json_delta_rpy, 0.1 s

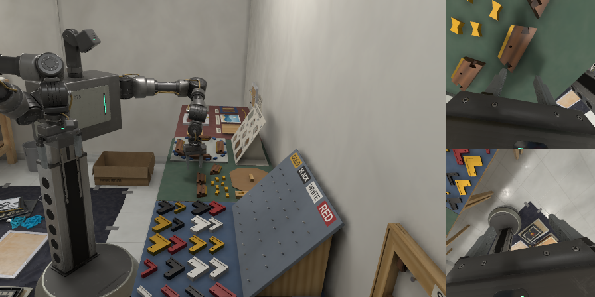R 450 -374 1171, 0 0 -100, 0 -100 0, 110. L 432 374 866, -1 0 -100, -64 -76 0, 56. Base. Camera 1412 -1011 1643, -47 80 -37, 85 52 5

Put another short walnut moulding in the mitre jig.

{"left": {"position": {"x": 21.1, "y": -18.4, "z": 0.4}, "rotation": {"roll": -0.1, "pitch": -0.5, "yaw": -2.9}}}
